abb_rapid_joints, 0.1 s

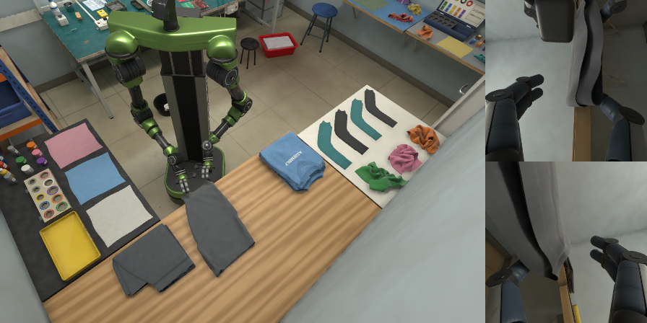R joints -41 -15 91 -41 -24 52, 497 41 788, 92 35 16, -13 -11 98, 74, tips 0 -46 146, 12 45 147, -12 45 147. L joints -43 -33 102 -70 -45 82, 409 142 790, 98 -1 19, 19 16 -97, 67, tips 0 42 145, 12 -42 147, -12 -43 147. Torso joints 566. Base. Camera 1138 250 2160, -54 6 -84, 1 100 7
T_ROB_R: MoveAbsJ [-41.1,-14.5,91.4,-40.9,-23.8,51.6], vmax, fine, tool0;
T_ROB_R: g_MoveTo 73.6;
T_ROB_R: Set_thumb [0.0,-45.9,145.7];
T_ROB_R: Set_index [11.5,44.8,146.6];
T_ROB_R: Set_middle [-11.5,44.8,146.6];
T_ROB_L: MoveAbsJ [-42.7,-33.5,102.3,-70.5,-44.7,81.8], vmax, fine, tool0;
T_ROB_L: g_MoveTo 67.4;
T_ROB_L: Set_thumb [0.0,42.1,145.5];
T_ROB_L: Set_index [11.5,-41.5,146.7];
T_ROB_L: Set_middle [-11.5,-43.4,146.9];
Set_torso [566.1];
Set_base [0.0,0.0,0.0];

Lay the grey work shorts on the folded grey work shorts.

T_ROB_R: MoveAbsJ [-41.1,-15.2,92.9,-39.8,-24.5,50.4], vmax, fine, tool0;
T_ROB_R: g_MoveTo 63.2;
T_ROB_R: Set_thumb [0.0,-41.0,145.7];
T_ROB_R: Set_index [11.5,39.8,146.6];
T_ROB_R: Set_middle [-11.5,39.8,146.6];
T_ROB_L: MoveAbsJ [-42.9,-33.8,103.6,-69.6,-45.2,80.6], vmax, fine, tool0;
T_ROB_L: g_MoveTo 57.9;
T_ROB_L: Set_thumb [0.0,37.1,145.5];
T_ROB_L: Set_index [11.5,-36.5,146.7];
T_ROB_L: Set_middle [-11.5,-38.4,146.9];
